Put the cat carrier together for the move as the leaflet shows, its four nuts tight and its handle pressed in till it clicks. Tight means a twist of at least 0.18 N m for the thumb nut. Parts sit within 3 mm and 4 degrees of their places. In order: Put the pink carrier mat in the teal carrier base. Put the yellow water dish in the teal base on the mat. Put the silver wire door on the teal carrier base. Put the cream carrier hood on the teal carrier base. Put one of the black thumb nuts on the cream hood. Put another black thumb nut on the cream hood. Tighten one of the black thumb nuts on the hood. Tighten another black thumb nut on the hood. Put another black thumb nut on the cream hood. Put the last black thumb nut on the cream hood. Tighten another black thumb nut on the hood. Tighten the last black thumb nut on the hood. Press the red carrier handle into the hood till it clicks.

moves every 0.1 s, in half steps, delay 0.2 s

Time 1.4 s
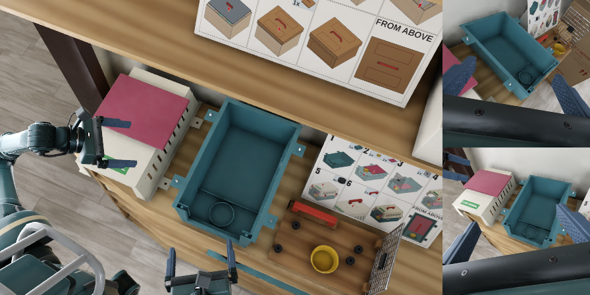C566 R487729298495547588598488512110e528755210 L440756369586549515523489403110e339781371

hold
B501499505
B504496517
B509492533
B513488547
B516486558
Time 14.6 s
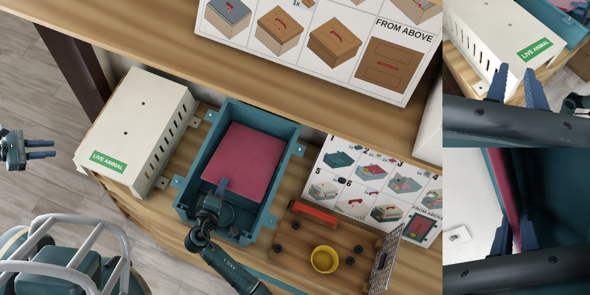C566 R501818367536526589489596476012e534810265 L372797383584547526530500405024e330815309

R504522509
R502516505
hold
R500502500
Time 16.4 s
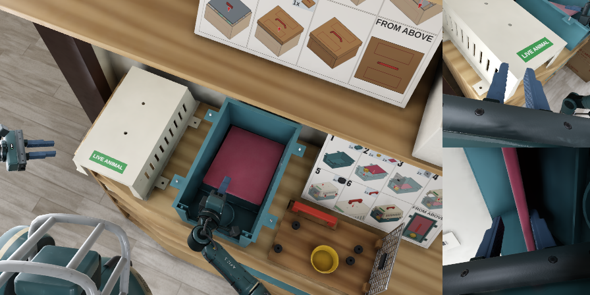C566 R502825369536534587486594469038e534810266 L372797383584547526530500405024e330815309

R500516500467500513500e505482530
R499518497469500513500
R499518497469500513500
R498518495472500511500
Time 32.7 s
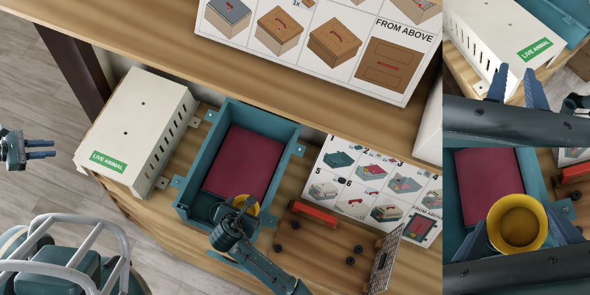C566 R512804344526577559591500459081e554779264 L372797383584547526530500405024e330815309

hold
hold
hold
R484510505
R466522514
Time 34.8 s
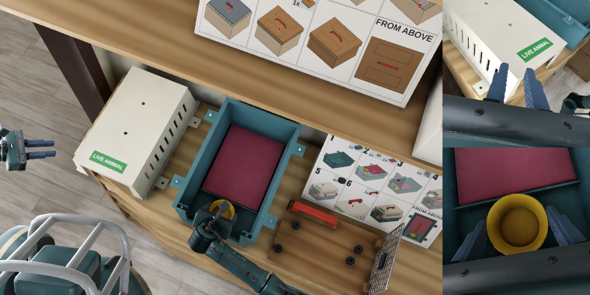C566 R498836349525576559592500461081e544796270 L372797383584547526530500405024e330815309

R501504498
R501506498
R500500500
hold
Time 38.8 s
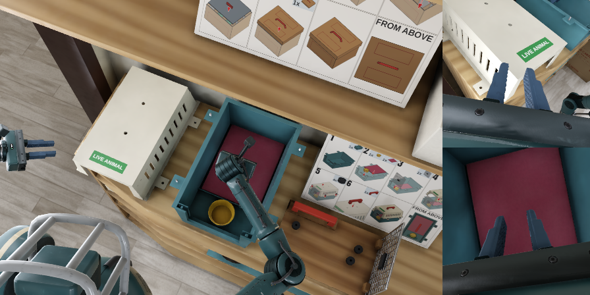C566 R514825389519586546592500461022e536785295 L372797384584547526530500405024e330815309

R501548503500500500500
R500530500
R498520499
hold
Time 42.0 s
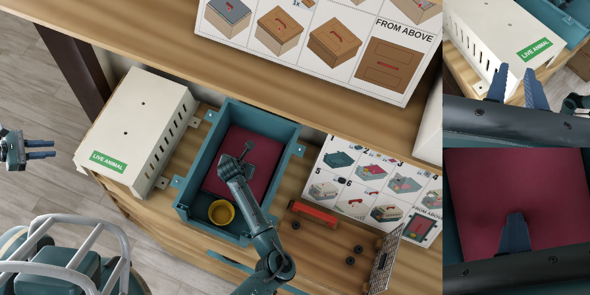C566 R514838391520586546592500461000e532790295 L372797383584547526530500405024e330815309

R498466495
R497446487
R495428475
R491416464503500499500
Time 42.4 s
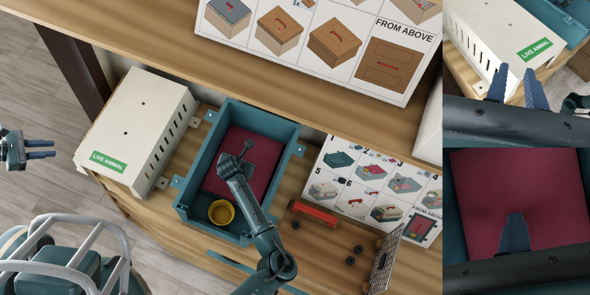C566 R513831390519587546592500461000e534787295 L372797383584547526530500405024e330815309

R486416451508500497500
R483424440514500494500
R478436431521500490500
R475444420526500488500
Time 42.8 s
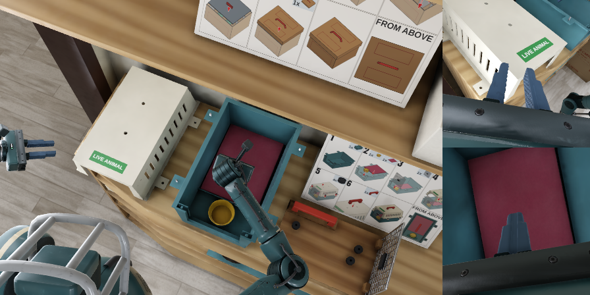C566 R510814379521583551592500462000e541783289 L372797383584547526530500405024e330815309

R472450417528500489500
R473454420528500489500
R483470449517500493500
hold
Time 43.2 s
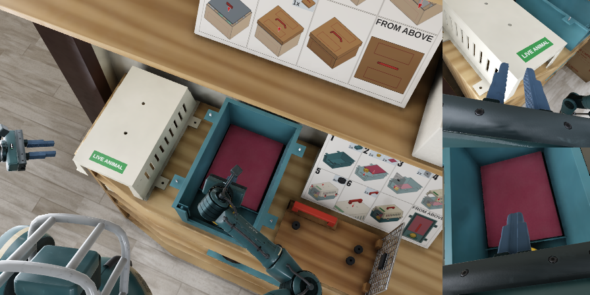C566 R505802362528569567592500462000e547782279 L372797383584547526530500405024e330815309

hold
hold
hold
R501498503502500501500
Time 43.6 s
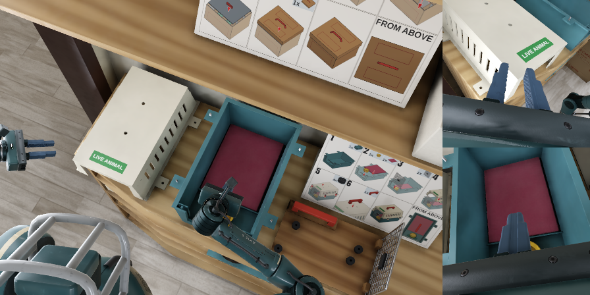C566 R504801360528567569592500462000e548782278 L372797383584547526530500405024e330815309

R503494508505502503500
R508490515512506508500
R513482522519506512500e501512485
R519474529524508514500e500518482
R527464536530510517500e499518479
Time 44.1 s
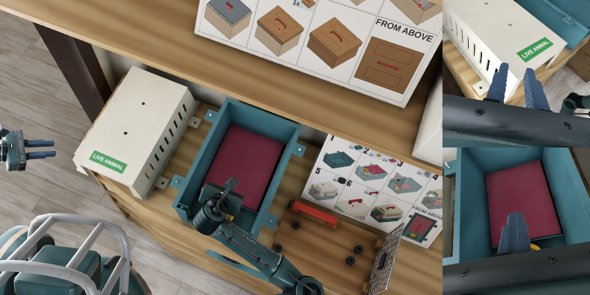C566 R505799362527564572591506459000e548783276 L372797383584547526530500405024e330815309

R537456538534512517500e502518474
R548448537540512518500e502520470
R560440537545512518500e503522463
R570432530547512517500e502522461
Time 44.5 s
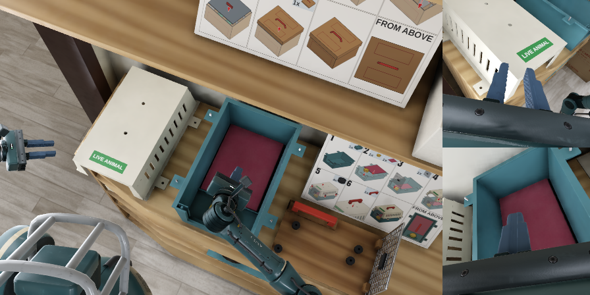C566 R512790370526549583586528457000e548787271 L372797383584547526530500405024e330815309

R581424520551512514500e499520457
R591418510554512509500e500520451
R597416497554510504500e501516449
R597414484552506499500e500516446
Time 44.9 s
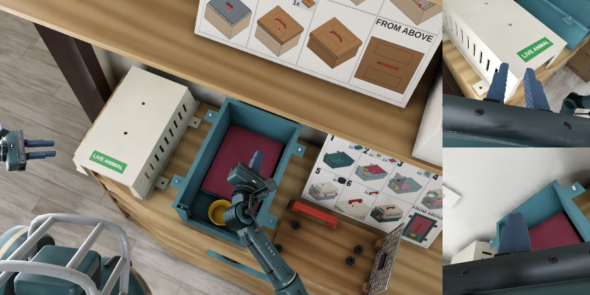C566 R529775375530520593577553464000e548792262 L372797383584547526530500405024e330815309

R596416469549502491500e497514443
R588422457544500484500
R579428448536496478500
R566438443527492473500e498500441
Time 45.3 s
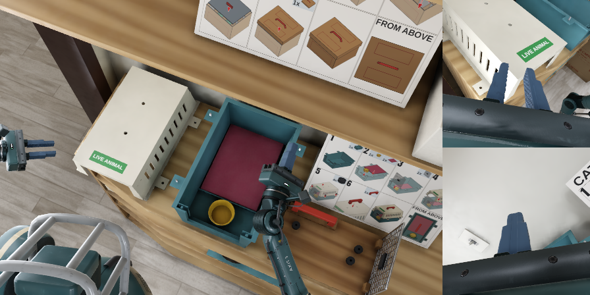C566 R550757370533483593578561483000e548794249 L372797383584547526530500405024e330815309

R554452440518488469500e496496440
R543468441508486466500e495494442
R534486445495486464500
R529504450484484465500e496484449
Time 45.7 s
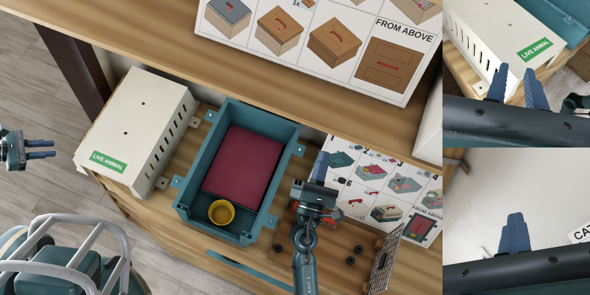C566 R565745357521461590590544499000e548793235 L372797383584547526530500405024e330815309

R529518450474484467500e497478452
R531536451463488471500e498476454
R537546449456492476500e499472457
R543554445449496481500e500468460
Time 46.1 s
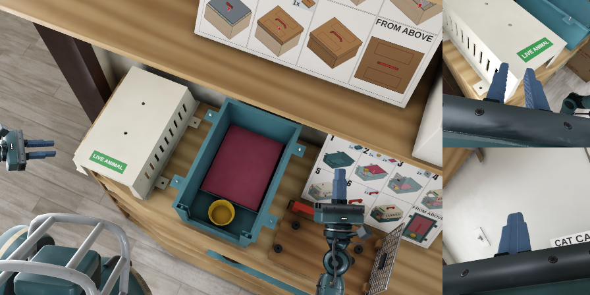C566 R572747345502472596598521504000e548788225 L372797383584547526530500405024e330815308

R547558441447500485500e501466467
R552558436445504489500e503466472
R556554432445510493500e503466477
R555548429448514497500
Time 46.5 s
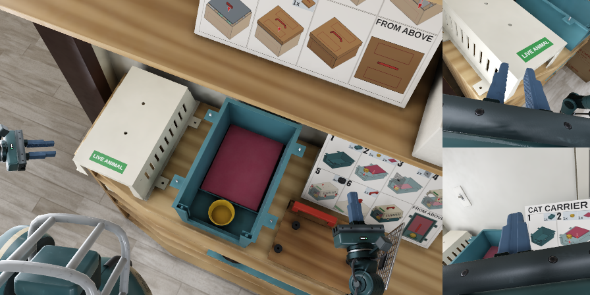C566 R582759332498510599600509501000e548781217 L372797383584547526530500405024e330815309

R553542424449518499500
R552534423454520502500
R548526426459522502500e504470488
R541518431463520502500e504468491
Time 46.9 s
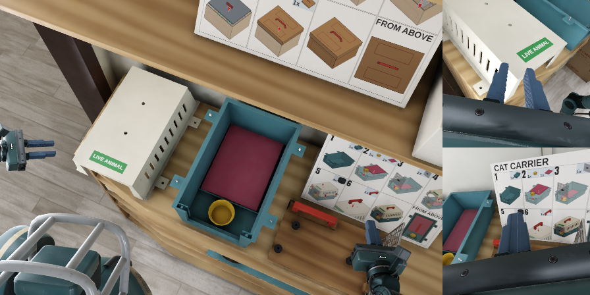C566 R594769315510547588599505486000e548775213 L372797383584547526530500405024e330815309

R533512438467520504500e504474496
R528508444474518503500e504482500
R523506453479516503500e503486499
R518502464483514503500e504488502
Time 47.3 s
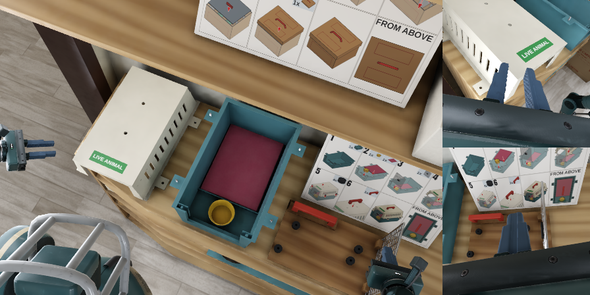C566 R602773301520569570595502470000e548770212 L372797383584547526530500405024e330815309

R511502474488510501500e501492498
R505500485494506499500
R501500494497502501500
R500500500
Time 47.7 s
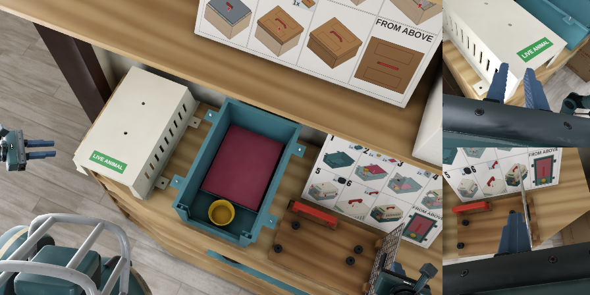C566 R606774293525576560592500462000e549769211 L372797383584547526530500405024e330815309

hold
hold
R500514500500500500540
R500528500500500500540
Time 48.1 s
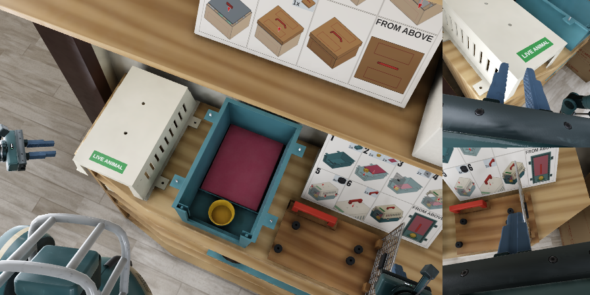C566 R606774293525577559592500461000e549768212 L372797383584547526530500405024e330815309

R500534500500500500540
R500532500500500500540
R500534500500500500537
R500530500
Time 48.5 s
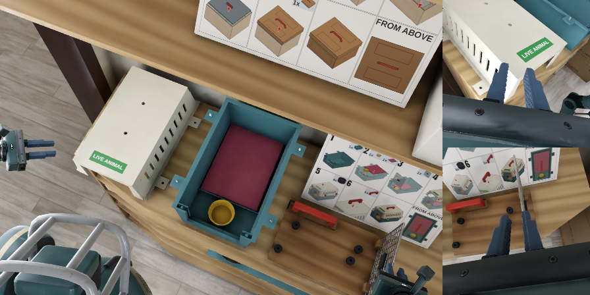C566 R606780293525577559592500461027e547771210 L372797383584547526530500405024e330815309

R500518500
R500506500
hold
hold
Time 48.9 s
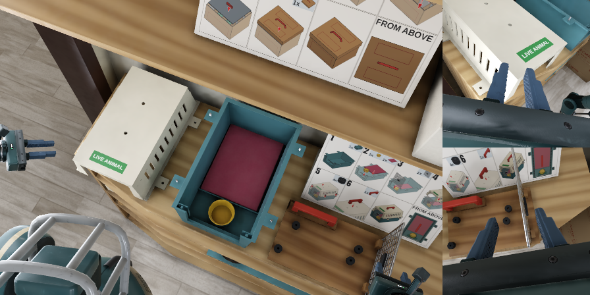C566 R606785293525577559592500461055e546773209 L372797383584547526530500405024e330815309

R504502500500500500475
R509506500
R513510502
R515514505
R513516513
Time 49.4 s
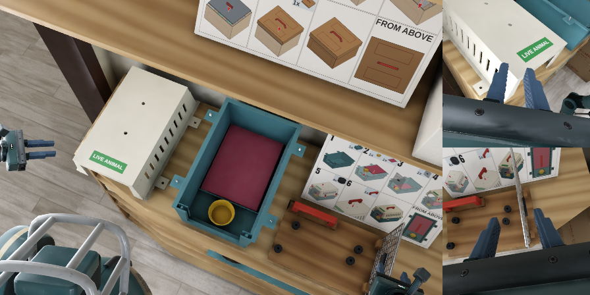C566 R607786293525577559592500461040e547772210 L372797383584547526530500405024e330815309

R509516518
R508516520
R508516520
R508516520
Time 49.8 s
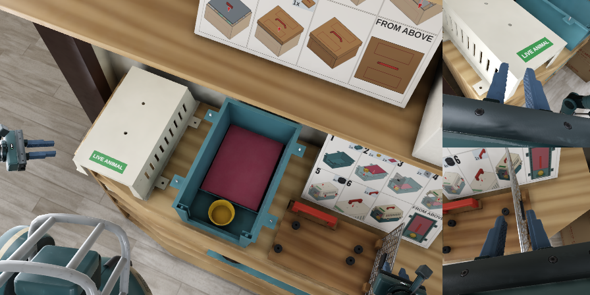C566 R610789296525577559592500461030e548770211 L372797383584547526530500405024e330815309

R508516520
R508516520
R508516520
R505514516
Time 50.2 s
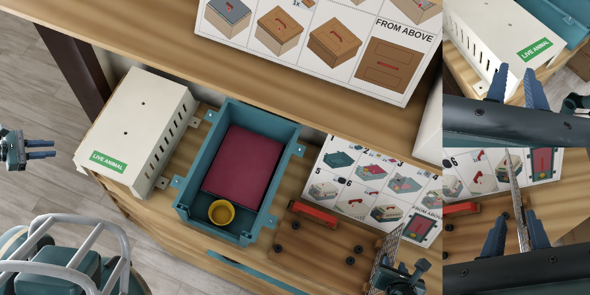C566 R612792300525577559592500461030e550767213 L372797383584547526530500405024e330815309

R504508509
R503504504
hold
R499500502
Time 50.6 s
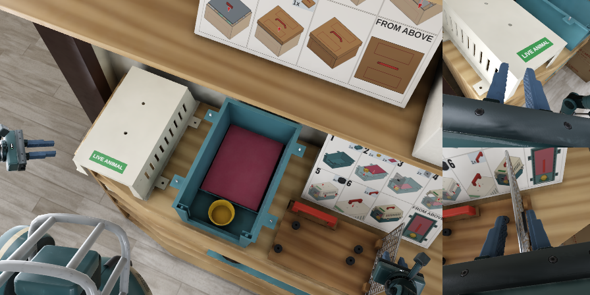C566 R613795303525577559592500461030e551765215 L372797383584547526530500405024e330815309

hold
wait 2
R500500500500500500470
hold
hold
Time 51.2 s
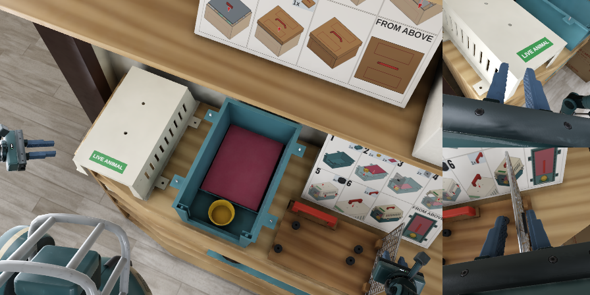C566 R613795304525577559592500461027e551765215 L372797383584547526530500405024e330815309

hold
hold
hold
hold
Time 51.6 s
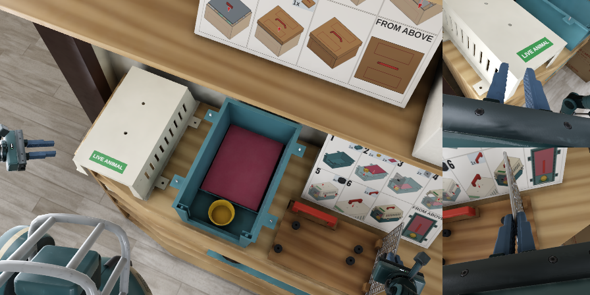C566 R613795303526577559592499460005e551765215 L373797383584547526530500405024e330815309

hold
R497490501
R497474501
R497448501
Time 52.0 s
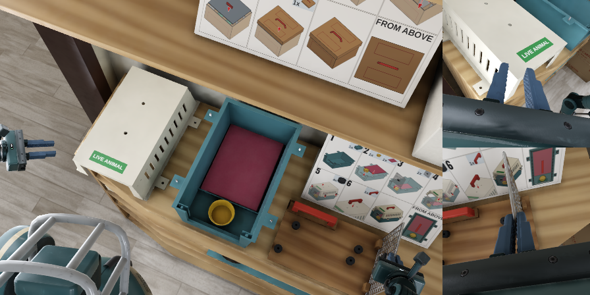C566 R613795303526577559592499460005e551765215 L373797383584547526530500405024e330815309

R499428502
R489418504502494501500
R471418510502484501500
R444428519500472500500
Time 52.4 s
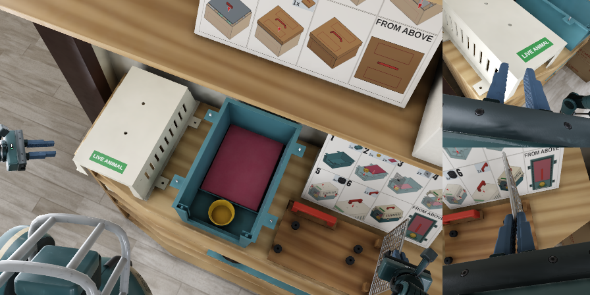C566 R612781304524577559593500463005e552761217 L372797383584547526530500405024e330815309

R415436527500458500500
R397442532500450500500
R390446532500448500500
R386456532500448500500
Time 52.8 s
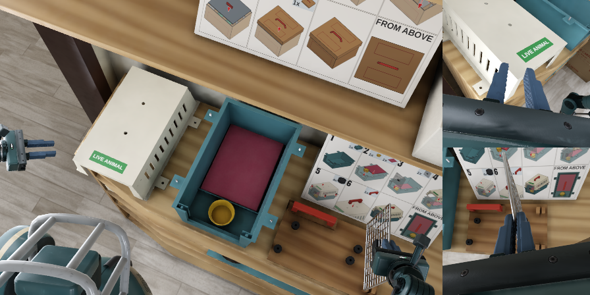C566 R595766309506577564600500491005e554757219 L372797383584547526530500405024e330815309

R383470529499448502500
R379482527499446502500
R378492526500446500500
R374500524501446503500
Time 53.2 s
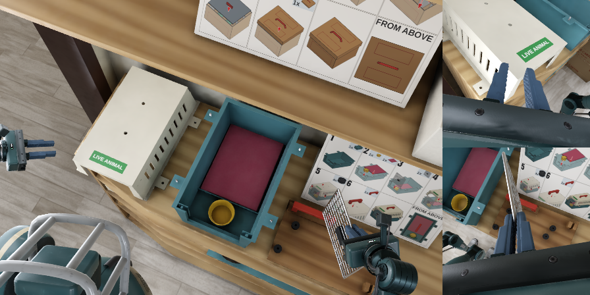C566 R570758316481577561595500530005e554752222 L372797383584547526530500405024e330815309

R374504524501446503500
R377504524499448502500e505466530
R378504522499448502500
R377504524499448502500
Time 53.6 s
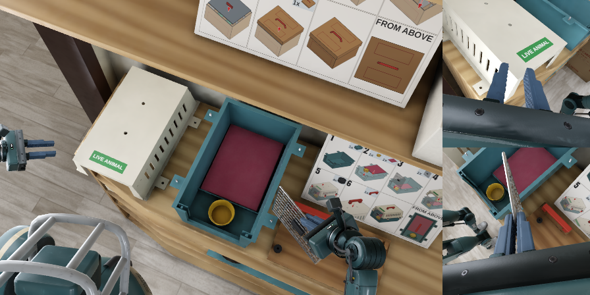C566 R542758321458577549576500565005e555745226 L373797383584547526530500405024e330815309

R377502524500448500500
R380506525500456500500
R383510529501470503500
R397512532501482503500e493464559
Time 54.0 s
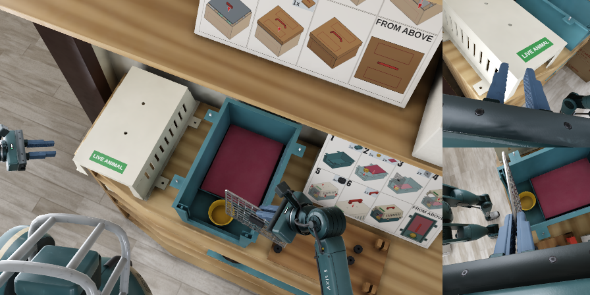C566 R516759327444577530546499589005e555733238 L372797383584547526530500405024e330815309

R423510529e494474548
R454506520e496486531
R480502508e498494513
hold
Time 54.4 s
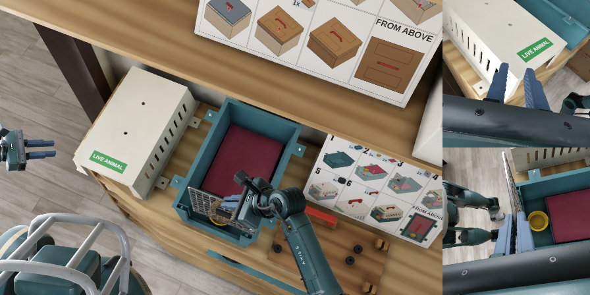C566 R498761332441577525539500592005e554727248 L372797384584547526530500405024e330815309

hold
hold
R495500502
R488500501
R479502501502502501500
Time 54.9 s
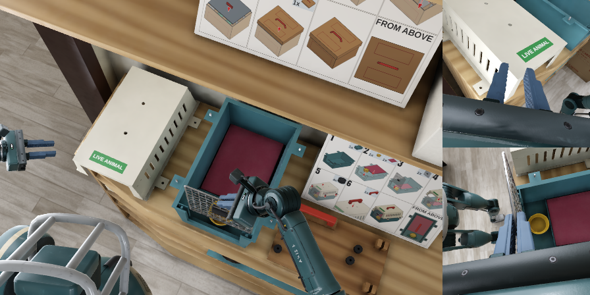C566 R498761333441577526539499592005e554726249 L372797383584547526530500405024e330815308

R477504502502504501500
R484508501
R494512499
R500516500
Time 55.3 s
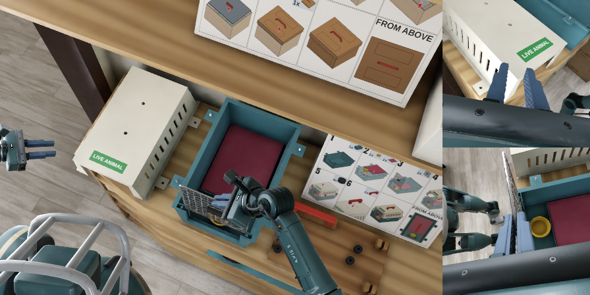C566 R494762333441576527541499591005e553725249 L372797383584547526530500405024e330815308

R500516500
R500518500
R501520498
R501524498
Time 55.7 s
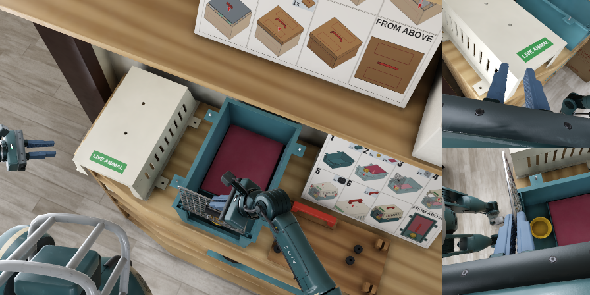C566 R493765333441576527541499591005e554726250 L372797383584547526530500405024e330815308

R500530500
R498540499
R499550497
R501558498
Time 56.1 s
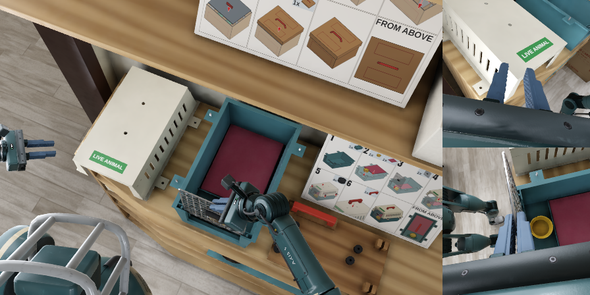C566 R493772333441576527541499591005e554728250 L372797383584547526530500405024e330815308

R501558498499500502500
R498550499
R499538497500500500500e499502506
R499524497e498496504
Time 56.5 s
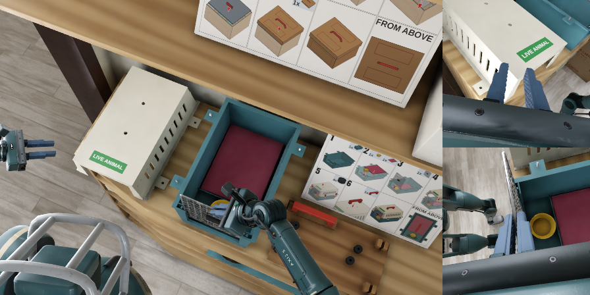C566 R493784333441576527541499591005e556732251 L372797383584547526530500405024e330815308

R501514498
R500506500
hold
R501504498
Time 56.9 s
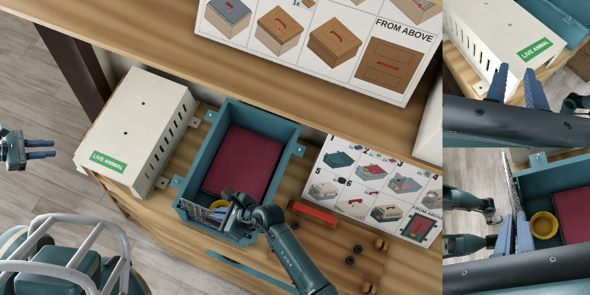C566 R493789333441576528541498591005e555731252 L372797383584547526530500405024e330815309

hold
R500500500500500500500
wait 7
R500500500500500500519
hold
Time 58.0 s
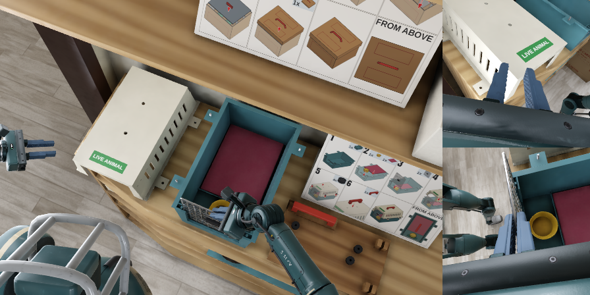C566 R493789333442576528541498591005e555731252 L372797383584547526530500405024e330815309

hold
hold
hold
R501496498 L513502511500506504500
